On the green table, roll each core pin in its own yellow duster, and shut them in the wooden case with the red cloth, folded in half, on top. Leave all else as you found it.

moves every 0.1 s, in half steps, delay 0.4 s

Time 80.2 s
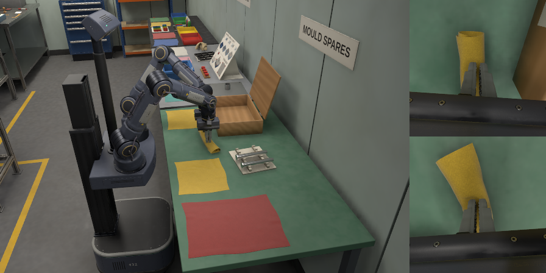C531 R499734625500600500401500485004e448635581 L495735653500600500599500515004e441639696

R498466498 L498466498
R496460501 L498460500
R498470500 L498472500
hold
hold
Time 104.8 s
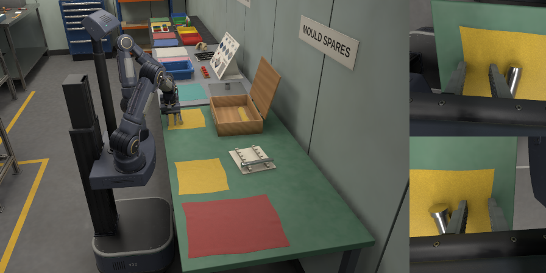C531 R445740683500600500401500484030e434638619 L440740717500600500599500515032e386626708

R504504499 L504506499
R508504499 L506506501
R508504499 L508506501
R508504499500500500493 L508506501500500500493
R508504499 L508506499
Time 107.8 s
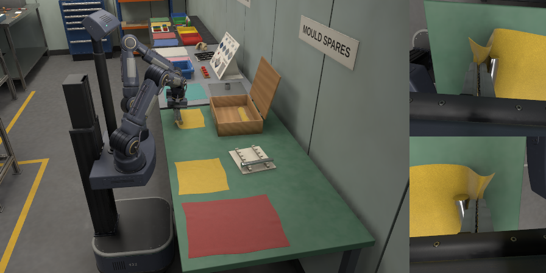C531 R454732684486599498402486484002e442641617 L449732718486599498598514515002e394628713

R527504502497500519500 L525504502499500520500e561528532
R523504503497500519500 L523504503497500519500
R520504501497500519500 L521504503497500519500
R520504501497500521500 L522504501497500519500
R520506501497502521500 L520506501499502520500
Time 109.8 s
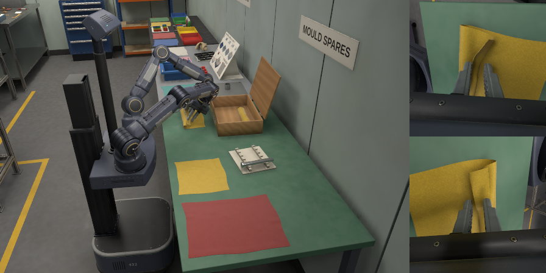C531 R471735688445583491418444487016e463671628 L466735721445583491582556513018e431647726

R476472514506500461500 L479472497506500461496
R468482501506500461500 L469482494506500461500
R463494493505500463500 L461494494505500463500
R458502492505500465500 L458504492505500465500
R460512492504500471500 L463512493504500471500
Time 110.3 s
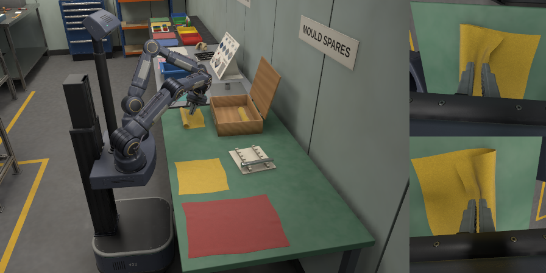C531 R472726692471596495406470485004e453657626 L467726722471596496595529515006e414635722

R469514492505500479500 L469514494503500479500
R481510495502500488500 L481510497
R493502497 L492502497499500496500
hold
hold
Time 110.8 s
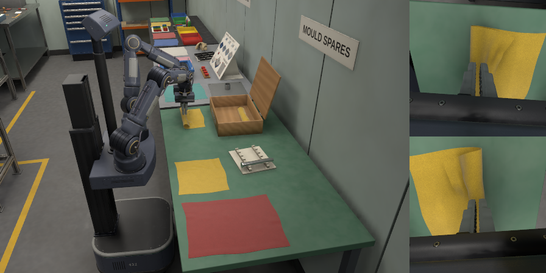C531 R463728691498600500401498485004e440642621 L458728720498600500599502515006e393628713

R495512497 L495512493
R493526493 L494526489
R493530493 L495532491
R495526497 L497526496
R498518498 L498518498
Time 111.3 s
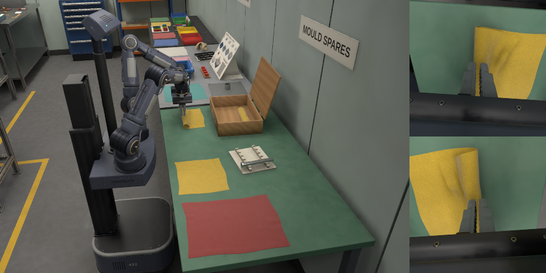C531 R462729690500600500401500485004e439642621 L457729720500600500599500515006e392627712

R500510498 L500510498
R506506499 L504506499
R514506500 L512506500
R522506501 L520506501
R526506500 L524506501
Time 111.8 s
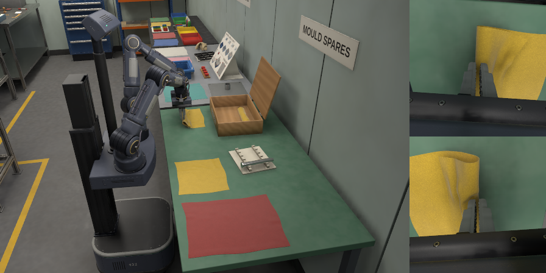C531 R461734690500600500401500485004e440643622 L457735719500600500599500515005e395628714

R526506500 L527506502
R526506500 L527506502500500500497
R526506500 L527506502
R526506500 L524506501
R520506499 L520506499
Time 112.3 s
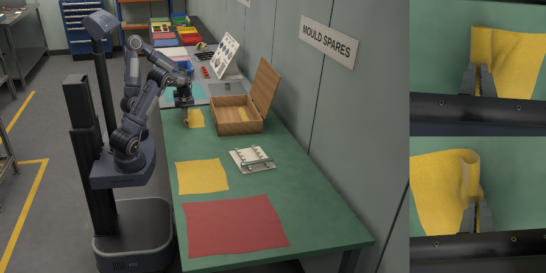C531 R466734691500600500401500485004e442645623 L462735720500600500599500515006e399629716

R514506498 L516506498
R506506497 L510506499502500500507
R501504496 L502502498
R499494496 L498492498
R497482496 L495480497
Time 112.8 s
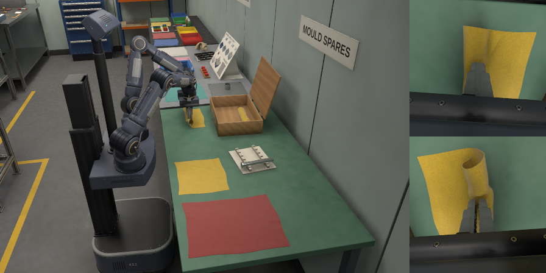C531 R472734692500600500401500485004e445648624 L468735721500600499599500515000e404631718

R487476496 L487476496
R475480496 L477480495
R469494494 L469494494
R471506494 L471506494
R481516495 L483516496
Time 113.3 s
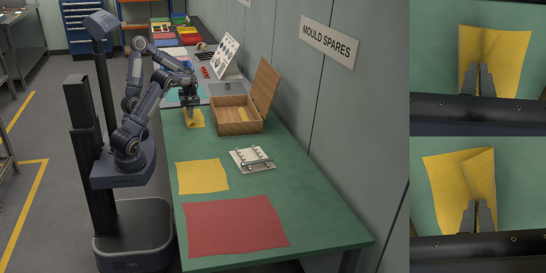C531 R472732691500600500401500485004e444647623 L468732721500600500599500515004e402630717

R492520497 L493520497
R500516498 L498516498
R500510498 L498510498
R506506499 L504506499
R512506500 L512506500
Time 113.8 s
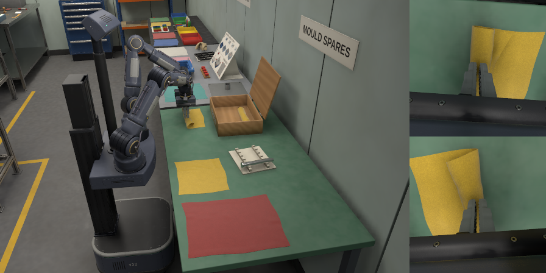C531 R467733691500600500401500485004e442645623 L463734720500600500599500515004e399629716

R522506501 L521506503
R526506500 L525506502
R528506500 L527506502500500500500
R528506500 L527506502
R526506500 L527506502
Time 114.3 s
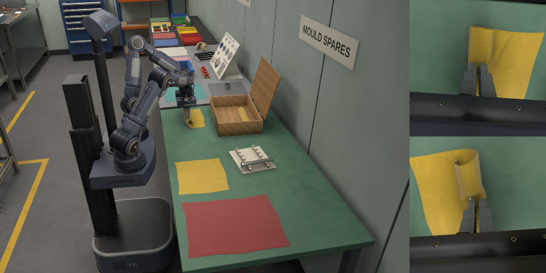C531 R469734691500600500401500485004e444646623 L465735720500600500599500515004e401630717

R526506500 L527506502
R522506499 L520506501
R514506498 L514504498
R508506497 L506502497
L502500498
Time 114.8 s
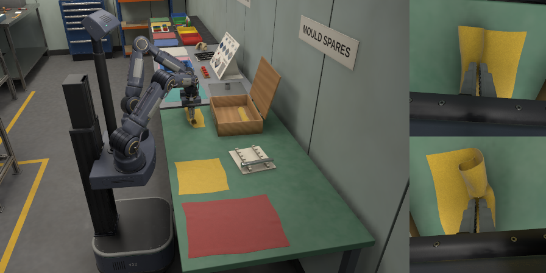C531 R476734693500600500401500485004e447650625 L472735722500600500599500515004e407632720

hold
hold
R499494496 L498486498
R497482494 L496474499
R489476496 L485472496
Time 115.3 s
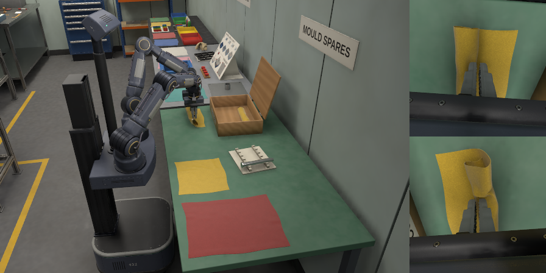C531 R478734693500600500401500485004e448651625 L474736722500600500599500515004e409633720

R477480495 L473482492
R471494494 L464496491
R473506494 L464508491
R483516494 L477516495
R493520497 L490520497
R500518498 L498516498
